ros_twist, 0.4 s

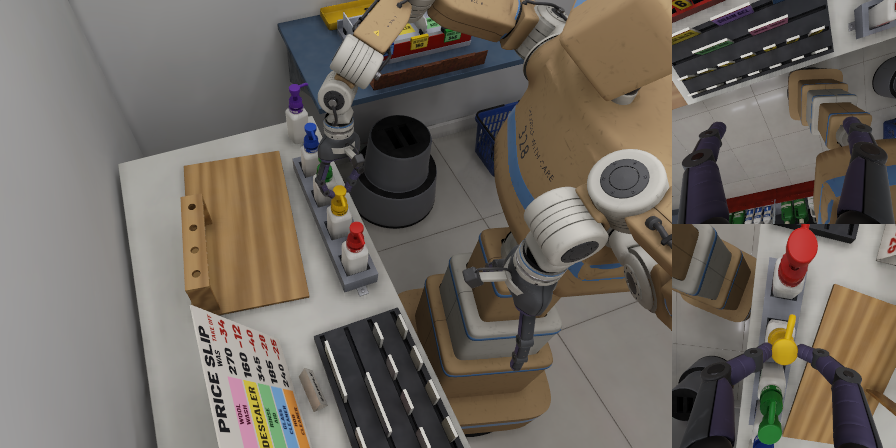R 457 -97 1041, 0 22 -98, 93 37 8, 22, tips 0 -19 145, 0 20 146. L 248 291 1205, 0 0 -100, 0 -100 0, 126, tips 0 75 146, 0 -74 147. Base. Camera 523 564 1876, -5 -56 -83, -100 8 0

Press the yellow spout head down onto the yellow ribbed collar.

right_twist: {linear: {x: 0.006, y: -0.002, z: -0.001}, angular: {x: -0.01, y: 0.28, z: 0.35}}
right_gripper: {position: 0.007}
right_thumb: {thumb_x: 0.000, thumb_y: 0.000, thumb_z: 0.000}
right_index: {index_x: 0.000, index_y: 0.000, index_z: 0.000}
left_twist: {linear: {x: -0.001, y: -0.001, z: 0.000}, angular: {x: 0.00, y: 0.00, z: 0.00}}
left_gripper: {position: 0.126}
left_thumb: {thumb_x: 0.000, thumb_y: 0.000, thumb_z: 0.000}
left_index: {index_x: 0.000, index_y: 0.000, index_z: 0.000}
cmd_vel: {linear: {x: 0.000, y: 0.000}, angular: {z: 0.000}}
